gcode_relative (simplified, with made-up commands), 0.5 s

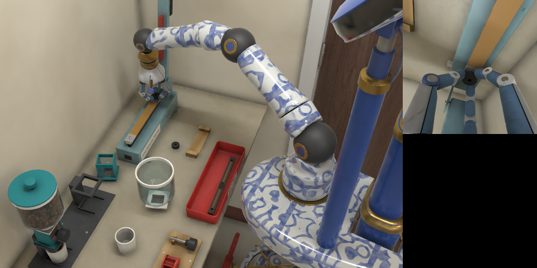R 669 -117 889, 2 -13 -99, 100 6 1, 22, tips 0 -18 146, 16 8 146, -17 11 147. Base. Camera -165 931 2022, 37 -60 -71, -85 -52 -1

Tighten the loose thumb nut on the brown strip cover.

G91 G1 X-0.2 Y0.1 Z0.5 A5.1 B-5.7 C-57.9 S6.9
M100 (index) -1.5 2.0 0.1
M100 (middle) -0.1 -1.0 -0.4
